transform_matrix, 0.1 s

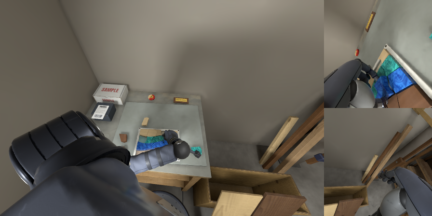R 487 -363 438, 0 0 -100, 100 0 0, 96, tips 15 -12 123, 21 106 124, 4 106 125, -13 107 122, -28 104 102. L 367 229 53, -21 37 -91, -86 -50 0, 24, tips 15 -20 124, 16 -73 125, 7 -45 63, -10 -42 56, -22 -42 51. Head 40 50. Camera 109 49 736, 49 41 -77, 64 -77 0
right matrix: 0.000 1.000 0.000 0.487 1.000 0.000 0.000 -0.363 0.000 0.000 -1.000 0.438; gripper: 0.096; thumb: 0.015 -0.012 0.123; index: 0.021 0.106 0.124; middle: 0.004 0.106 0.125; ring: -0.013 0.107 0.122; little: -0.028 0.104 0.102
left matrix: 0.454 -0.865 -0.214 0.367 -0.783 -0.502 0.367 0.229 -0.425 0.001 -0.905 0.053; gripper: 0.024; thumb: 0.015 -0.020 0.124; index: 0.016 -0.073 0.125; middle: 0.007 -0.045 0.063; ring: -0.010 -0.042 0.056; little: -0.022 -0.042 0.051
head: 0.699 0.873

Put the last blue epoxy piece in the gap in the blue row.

left matrix: 0.456 -0.863 -0.215 0.367 -0.782 -0.504 0.366 0.228 -0.425 0.001 -0.905 0.048; gripper: 0.009; thumb: 0.017 -0.040 0.119; index: 0.018 -0.052 0.120; ring: -0.011 -0.042 0.056; little: -0.021 -0.041 0.052
